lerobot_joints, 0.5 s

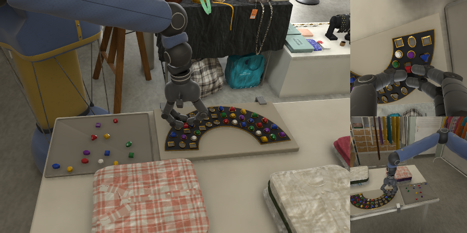R joints 109 15 -115 90 -63 13 -49, 849 36 36, 11 9 -99, -81 -57 -14, 3, tips 0 -15 159, 15 15 161, -15 5 159. Torso joints 522. Base. Camera 1339 -529 725, -52 54 -66, 70 71 3
{"j1.pos": 108.9, "j2.pos": 15.2, "j3.pos": -115.4, "j4.pos": 90.4, "j5.pos": -63.0, "j6.pos": 12.7, "j7.pos": -49.3, "grip.pos": 2, "thumb_x.pos": 0.0, "thumb_y.pos": -15.1, "thumb_z.pos": 159.0, "index_x.pos": 15.2, "index_y.pos": 14.9, "index_z.pos": 161.0, "middle_x.pos": -15.2, "middle_y.pos": 4.9, "middle_z.pos": 159.0, "t1.pos": 521.7, "forward.pos": 0.0, "left.pos": 0.0, "turn_left.pos": 0.0}

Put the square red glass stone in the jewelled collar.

{"j1.pos": 108.1, "j2.pos": 14.8, "j3.pos": -115.6, "j4.pos": 89.9, "j5.pos": -62.4, "j6.pos": 11.8, "j7.pos": -49.3, "grip.pos": 0, "thumb_x.pos": 0.0, "thumb_y.pos": -11.8, "thumb_z.pos": 157.2, "index_x.pos": 15.2, "index_y.pos": 9.0, "index_z.pos": 158.0, "middle_x.pos": -15.2, "middle_y.pos": 4.7, "middle_z.pos": 158.9, "t1.pos": 521.6, "forward.pos": 0.0, "left.pos": 0.0, "turn_left.pos": 0.0}
